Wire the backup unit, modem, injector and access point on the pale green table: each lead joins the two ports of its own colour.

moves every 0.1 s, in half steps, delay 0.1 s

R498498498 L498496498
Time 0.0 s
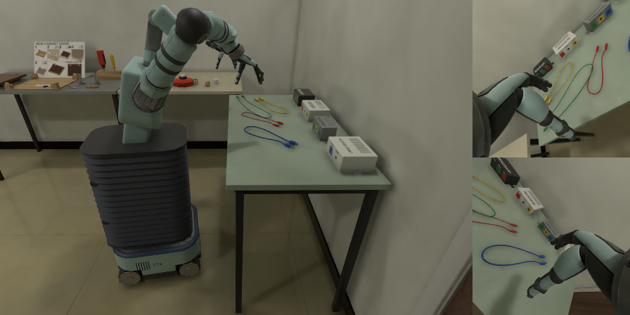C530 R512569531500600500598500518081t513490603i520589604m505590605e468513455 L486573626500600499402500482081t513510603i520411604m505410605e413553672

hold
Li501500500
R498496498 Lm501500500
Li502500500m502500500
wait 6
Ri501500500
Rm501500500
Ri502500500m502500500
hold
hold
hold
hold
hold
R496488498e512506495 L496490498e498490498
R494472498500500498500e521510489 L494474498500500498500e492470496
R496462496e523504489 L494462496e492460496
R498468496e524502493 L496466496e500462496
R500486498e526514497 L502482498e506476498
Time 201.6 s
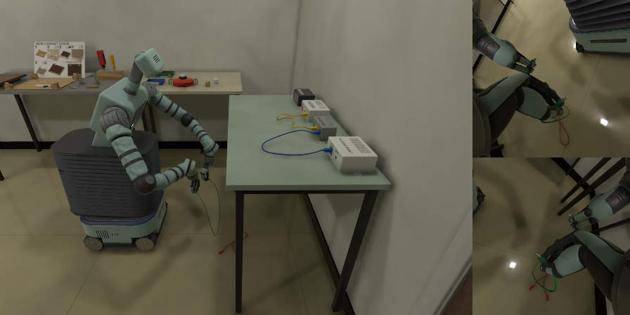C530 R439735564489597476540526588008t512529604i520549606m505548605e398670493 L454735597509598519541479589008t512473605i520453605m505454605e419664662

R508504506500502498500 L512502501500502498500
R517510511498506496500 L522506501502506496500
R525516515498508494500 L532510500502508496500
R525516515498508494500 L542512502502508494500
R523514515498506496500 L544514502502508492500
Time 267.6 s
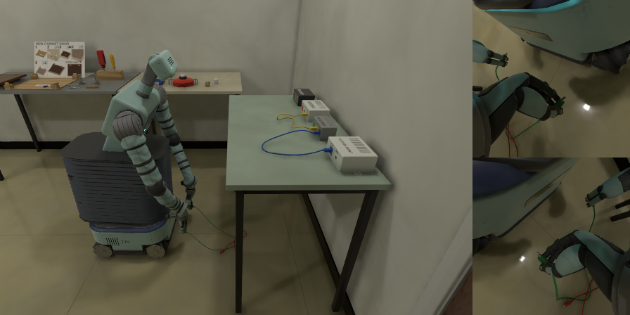C530 R420800549501592461507539592008t513529605i520550606m506548605e404688511 L422800608514592536525461589008t513473605i520452605m504453606e397689641

R495516488496502502500 L488518499504504502500t500488496m500507496
R497514490496502502500t500511496m499494497 L490512499504502502500
R498508492 L492506498504502500500
R498502496498500500500 L496502500
L496498500502500500500
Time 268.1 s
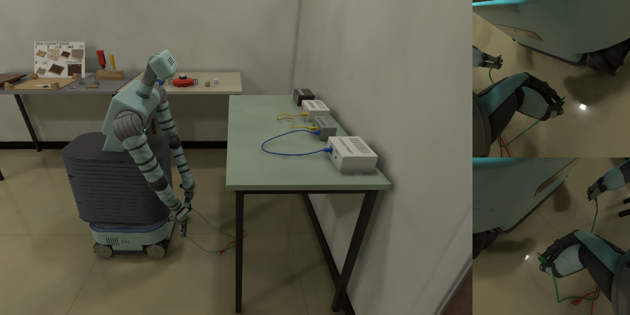C530 R419805546499591458507542591008t513529604i520550606m506548605e404688521 L420805608515591539528458586008t513473605i520453605m505454605e400689630

hold
hold
hold
hold
B501500500
B510499500
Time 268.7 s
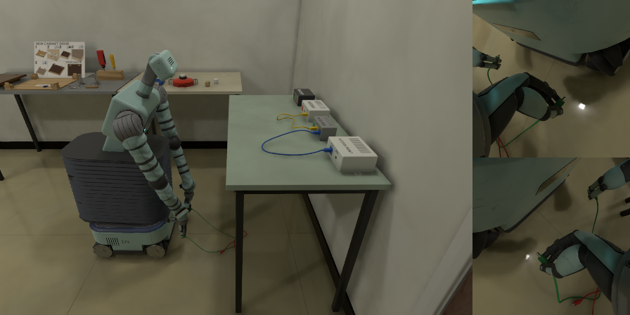C530 R419806546499591458507542590008t513529604i520550606m505548605e404688523 L419805608515590540528457586008t513473605i520453605m505454605e401689629

B524498500
B536498500
B539497500
L500498500 B530498500
B515499500
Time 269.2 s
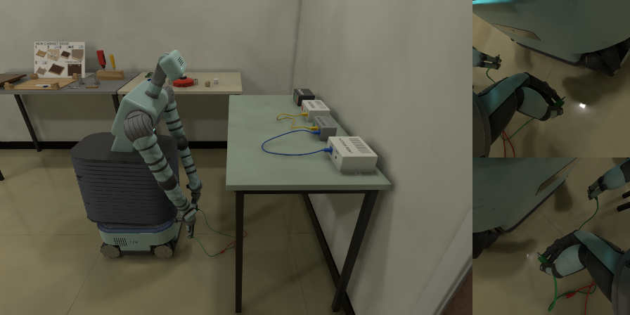C530 R433806545498591458506542590008t513529604i520550606m505548605e417688522 L433806607514591540528458586008t513473605i520453605m505454605e414689627

hold
hold
hold
hold
hold
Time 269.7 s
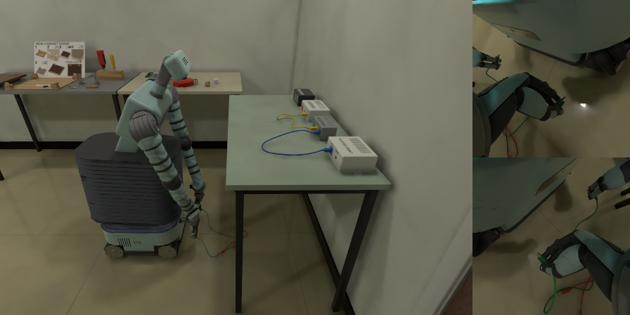C530 R436805545499591458507542590008t513529604i520550606m505548605e421688522 L437805607515590540528457586008t513473605i520453605m505454605e418688627

hold
hold
R498494494500498500500 L502490502500502500500
R497496488500494500500 L504486504500504500500
R497496480498492498500 L508478508498508498500
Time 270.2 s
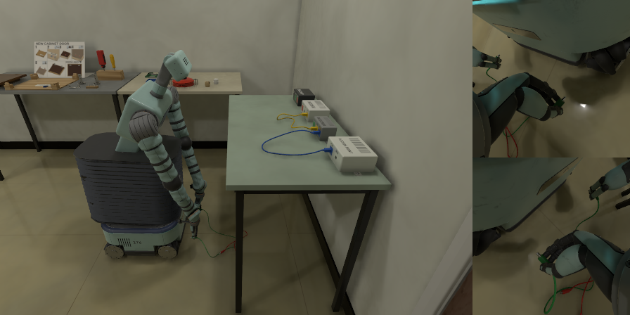C530 R436806544499591458505542591008t513529604i520550606m505548605e421688521 L437805607515590540529457586008t513473605i520453605m505454605e418689628

R498496472498488498500 L513468509496512498500
R496496466498484498500 L517462511496514498500
R496496462498484498500 L517462513496516498500
R496496462498484500500 L519460513496516496500
R496496462498482498500 L517460513496516498500
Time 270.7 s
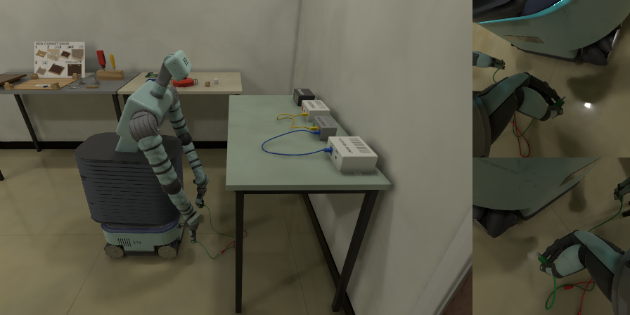C530 R436806535506590456494544590008t513529604i520550606m505548605e422688514 L442797609521591535539460583008t513473605i520453605m505454605e415689644

R498496460498482498500 L519462513496516498500
R498498462498484498500 L521462511496516498500
R496496466498484498500t499511496 L519464511496516498500
R496496468496486498500 L515468511496514498500
R497496478498490498500 L510476507498510498500
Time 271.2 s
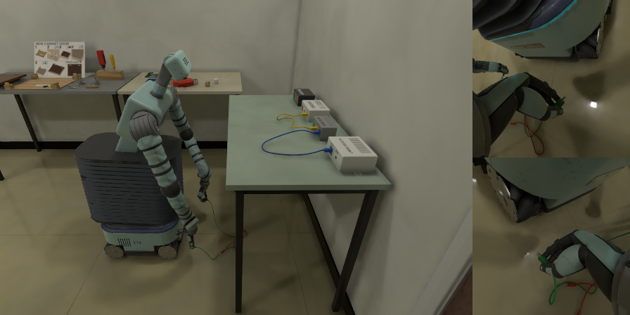C530 R436806525515589456480546587008t512529604i520550606m505548605e422687507 L447787612528592527551462577008t513473605i520453605m505454605e416686656

R499496486500494500500 L506486504
R500496492500498500500 L502492502500502500500
R500494498
hold
hold
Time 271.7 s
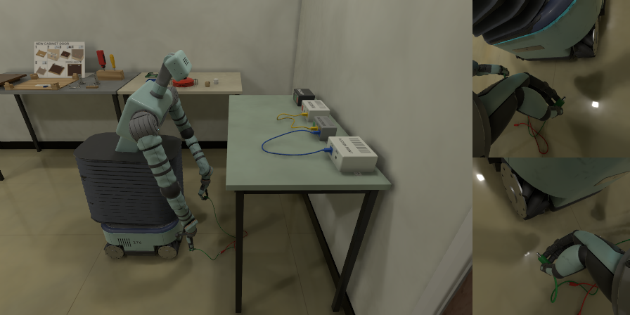C530 R436807522517588456477547585008t512529604i520550606m505548605e422687506 L448784613529592525553462576008t513473605i520453605m505454605e417685659

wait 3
R498494500
hold
hold
R498494502
hold
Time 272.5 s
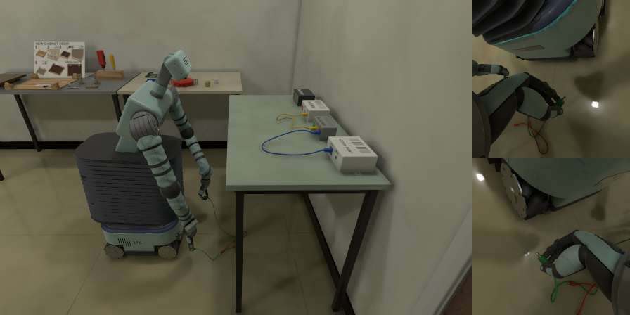C530 R436806522517588456477547585008t512529604i520550606m505548605e422687505 L448785613529592526553462576008t513473605i520453605m505454605e417685659

L502496500
L504496502 B498499500
Rt501511497 L508498506 B496498500
L512496507 B493497500
L516496507 B491496501
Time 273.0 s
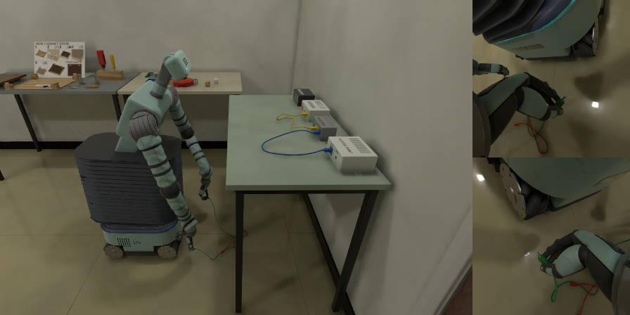C530 R435806522517588456477547585008t512529604i520550606m505548605e421687505 L449785613529592526553462576008t513473605i520453605m505454605e417685658

L519496509 B490495501
L523496511 B489494500
L525496513 B488493500
L525496513 B487493501
L527496513 B487493501
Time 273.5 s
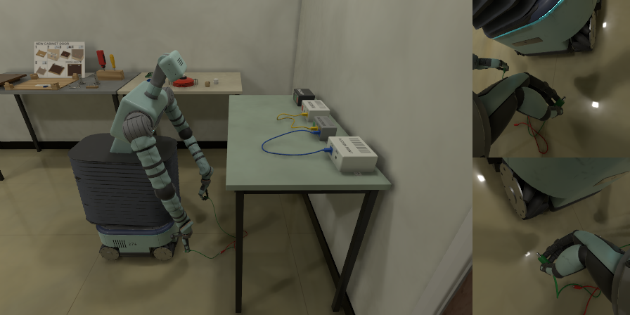C530 R429806519517588456477547585008t512529604i520550606m505548605e416687502 L449785613529592526553462576008t513473605i520453605m505454605e415684655

L527496513 B487493501
L525496511 B487493501
L523496511 B488494500
L521496511 B489495500
L519498509i499505498m500508496 B490495500
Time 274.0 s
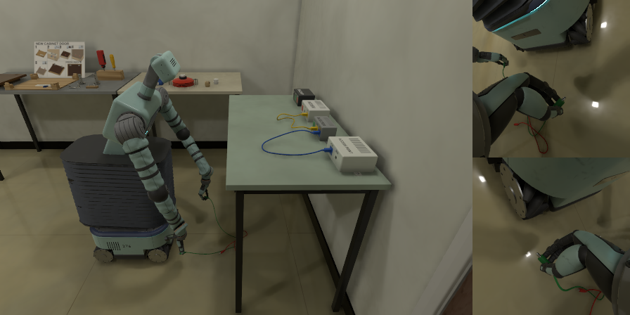C530 R422806516517588456477547585008t512529604i520550606m505548605e409687498 L449784613529592526553462576008t513473605i520453605m505454605e412683650

L516498507 B492496501
L510496505 B494497501
L506496504 B496498500
hold
hold
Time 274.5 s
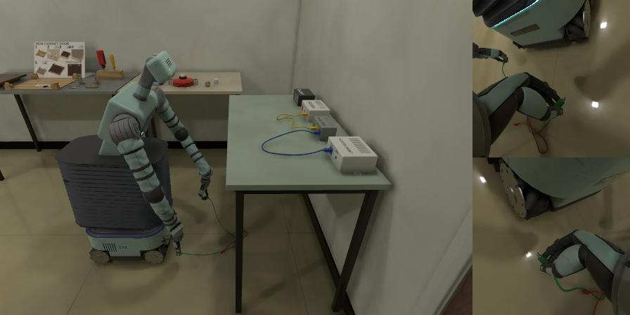C530 R418806514517588456477547585008t512529604i520550606m505548605e405687497 L448785613529592526553462576008t512474605i520453604m505454605e410682647

L500498500
hold
hold
R498494498500494498500 L502496498
R498496496498488498500 L504496496
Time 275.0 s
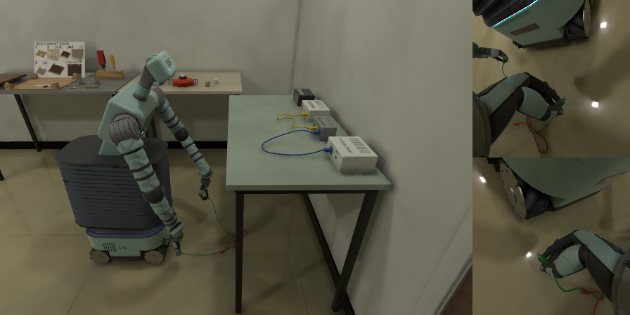C530 R418806514517588456477547585008t512529604i520550606m505548605e405687497 L449785613529592526553462576008t512474605i520453604m505454605e410682647

R500498492496478496500 L504496494
R499498488494470494500 L506496494
R499498486494466494500 L506496494
R499498486494466494500 L504496494
R499498488496474494500 L504496496
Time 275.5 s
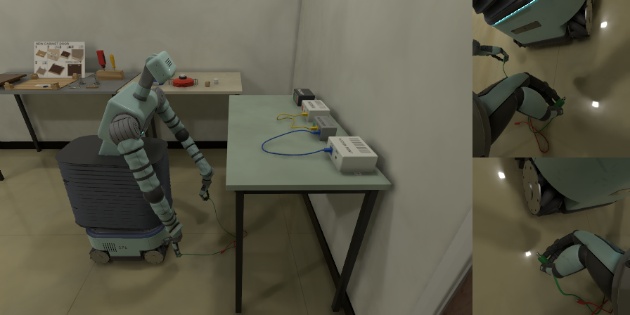C530 R419807511530586458460551576008t512529604i520550606m505548605e405687497 L450785612529592526553462576008t512474605i520453604m505454605e411682645

R498496492498486496500 L504496496
R498494498500494498500
R500494500500498500500 L502496498
hold
hold
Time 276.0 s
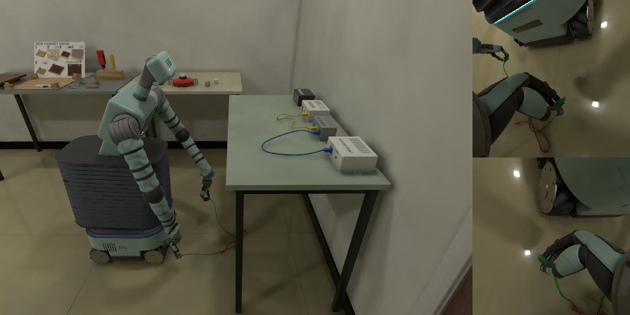C530 R419807510538584461452554569008t512529604i520550606m505548605e404687497 L451785611529592526553462576008t512474605i520453604m505454605e412682644

L498496500
L496496502 B500499500
L496496504 B501498500
L494496508 B503497500
R498496500 L493496510 B504495500
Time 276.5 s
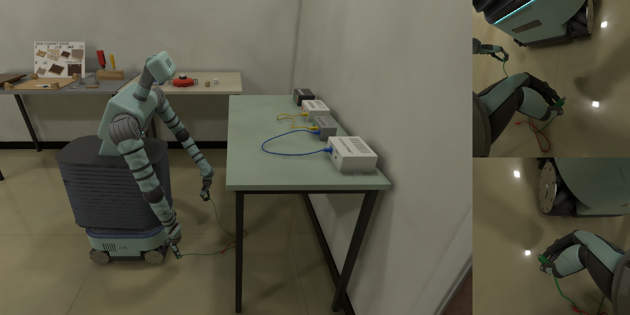C530 R420807509538584461452554569008t512529604i520550606m505548605e405687497 L451785611529592526553462576008t512474605i520453604m505454605e412682644

L491498513 B504493500
L487496515 B505492500
R498494500 L485496517t501487496i499504499 B506492500
L485496521 B507491499
L485496523 B507489499
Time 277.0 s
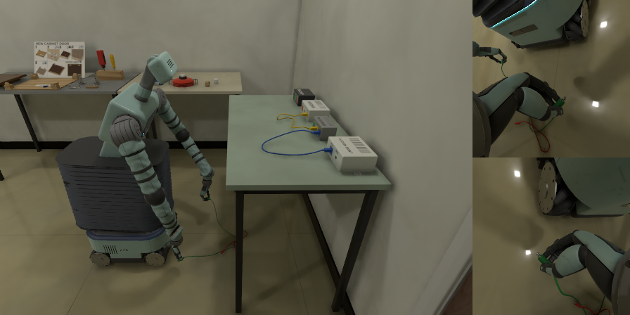C530 R422807505538584461452554569008t512529604i520550606m505548605e407687493 L451785611529592526553462576008t513473605i520453605m505454605e412682644

L483496523 B508488500
L483496523 B508488500
Rt502511496 L481498525 B509488500
L479498525 B509487500
L481496527 B509487500
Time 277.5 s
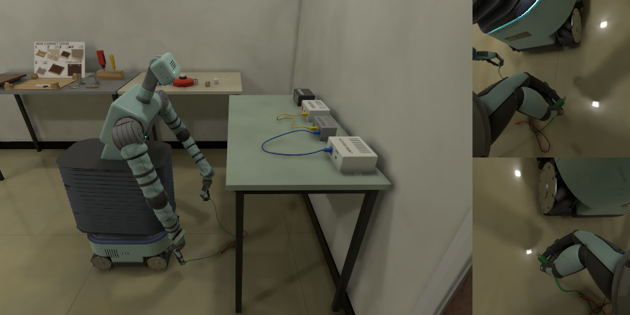C530 R427807498538584461452554569008t513529604i520550606m505548605e412687487 L451785611529592526553462576008t513473605i520453605m505454605e413681643

L481496527 B509487499
L481496527 B509487499
L479496525 B509487500
L481496525 B509488500
L483498523 B508488500
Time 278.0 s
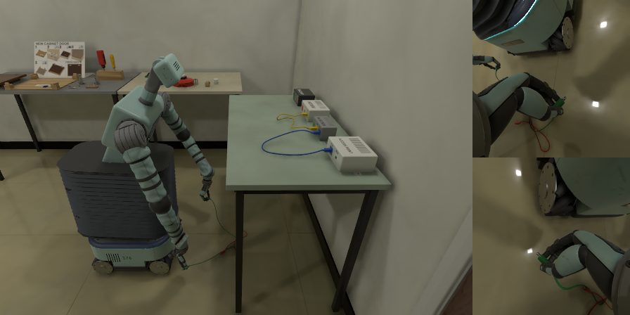C530 R432807491538584461452554569008t513529604i520550606m505548605e417687479 L451785611529592526553462576008t513473605i520453605m505454605e414680642

L483498521 B508489500
L485496519 B507490500
L487496519 B506491499
L487496517 B506491499
L491496515 B505493500
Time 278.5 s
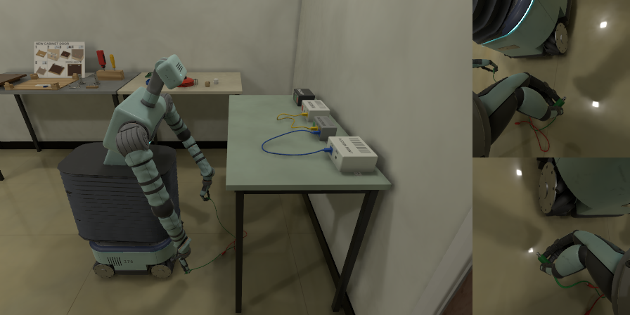C530 R436807485538584461452554569008t513529604i520550606m505548605e421687473 L451785611529592526553462576008t513473605i520453605m505454605e415678640

L493498510 B504494500
L492498508 B503495500
L494496506 B502497500
hold
hold
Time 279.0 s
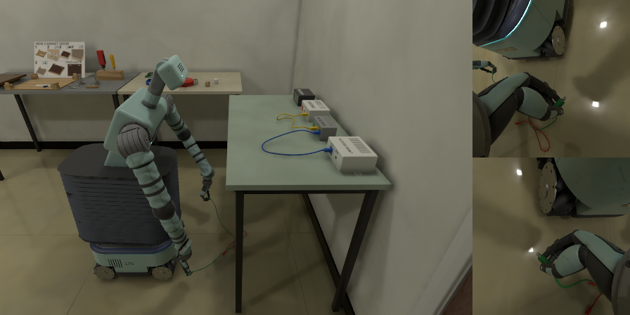C530 R438807483538584461452554569008t513529604i520550606m505548605e423687470 L451785611529592526553462576008t513473605i520453605m505454605e416678639

hold
hold
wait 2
L500496498
L502496496 B499501500
L502496494 B498503500
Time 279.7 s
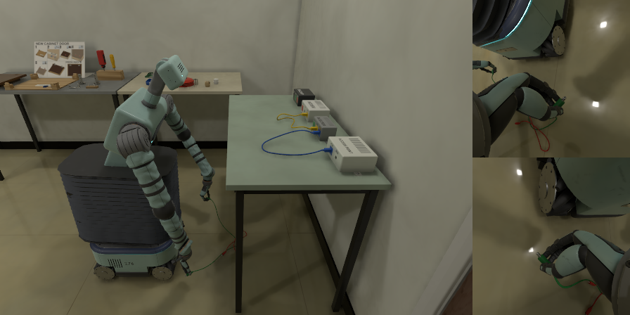C530 R438807483538584461452554569008t513529604i520550606m505548605e423687470 L451785611529592526553462576008t513473605i520453605m505454605e416678639

L504496492 B498504500
L505496490 B497505500
L507498488 B497506500
Rt500511497 L507496486 B496507500
L509496483 B495508500
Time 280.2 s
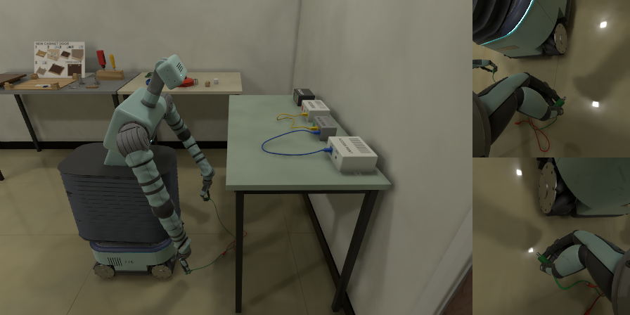C530 R436807485538584461452554569008t513529604i520550606m505548605e421687473 L452785611529592526553462576008t513474605i520453605m505454605e415678640

L511496481 B494509500
L511496479 B494510500
L511496477 B494510500
L515498477 B493511500
L515496475 B493512500
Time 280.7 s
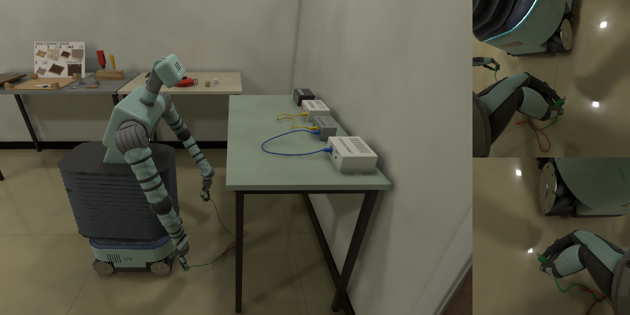C530 R433807491538584461452554569008t512529604i520550606m505548605e418687478 L452785610529592526553462576008t513473605i520453605m505454605e415680641

L513496473 B493513500
L515496473 B492513500
L517496473 B491514500
L516496471 B492514500
L516496471 B492514500
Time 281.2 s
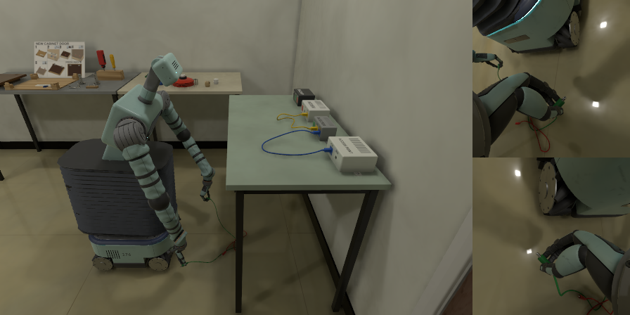C530 R428807498538584461452554569008t512529604i520550606m505548605e414687485 L452785611529592526553462576008t513474605i520453605m505454605e414681643

L516496471 B491514500
L517496473 B491514500
L516496471 B492514500
L514496471 B492514499
L514496471 B492514499
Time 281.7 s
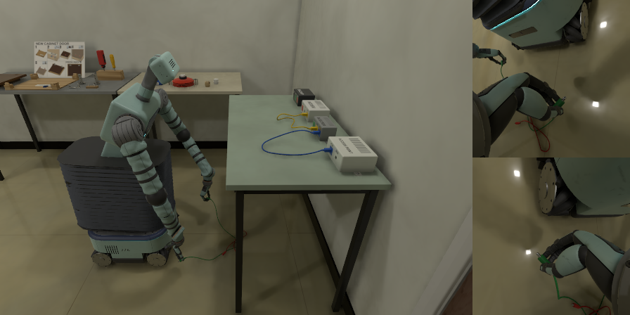C530 R424807506538584461452554569008t512529604i520550606m505548605e409687493 L452785610529592526553462576008t513474605i520453605m505454605e414682644

L515496475 B492513500
L515496475 B492512500
L515496475 B493512500
L513496475 B494511500
L513496479 B494510500
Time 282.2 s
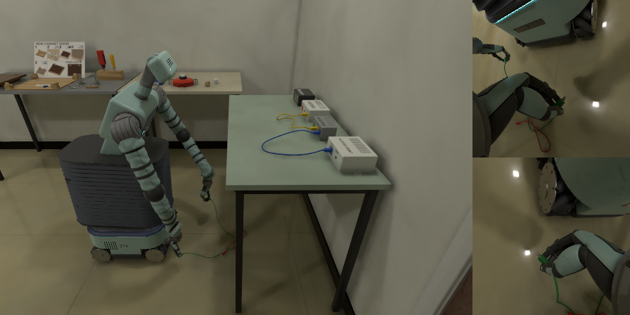C530 R419807513538584461452554569008t512529604i520550606m505548605e405687500 L452785610529592526553462576008t513474605i520453605m505454605e413683644

L511496481 B494510500
L509494483 B494509500
L507494484 B495508500
L505496486 B496507500
L505498490 B497506500
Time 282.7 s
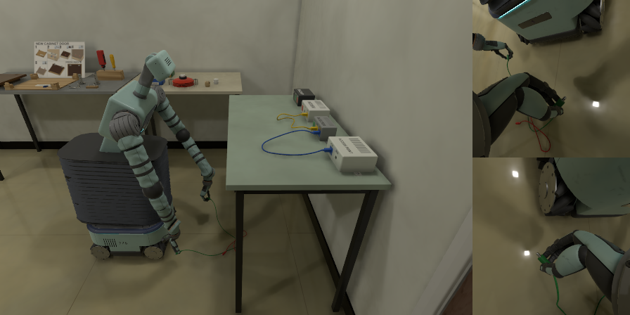C530 R416807518538584461452554569008t512529604i520550606m505548605e402687505 L452785610529592526553462576008t513474605i520453605m505454605e413683644

L505496490 B497504500
L504494494 B498503500
L502494496
B499501500
hold
